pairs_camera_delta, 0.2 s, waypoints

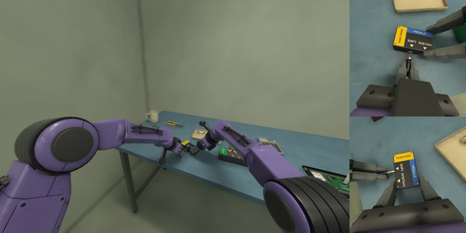R 125 182 670, -43 57 70, 71 -27 66, 60. L 36 206 656, 44 56 70, 72 25 -65, 11. Camera 451, 0 -93 -37

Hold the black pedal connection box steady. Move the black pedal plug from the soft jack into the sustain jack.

R: position x=-1 y=+0 z=+0 rotation rx=+0.1 ry=+0.1 rz=+0.1 grip=-10 | L: position x=-15 y=+7 z=-19 rotation rx=+0.0 ry=+0.1 rz=+0.0 grip=-11
